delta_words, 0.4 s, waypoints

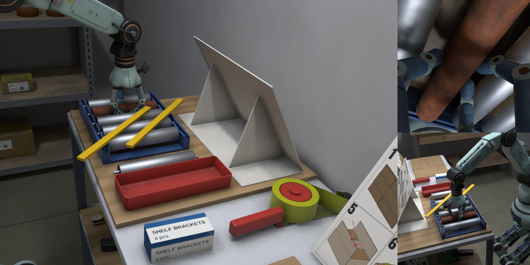R -189 542 1107, 0 100 1, 43 1 -90, 37, tips 0 -34 147, 16 15 143, -16 15 143. Base. Camera 596, 3 48 88, 100 -7 0

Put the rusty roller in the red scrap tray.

R right 2 up 58 near 3 close 15t500520494i492489495m508489495 B500500500
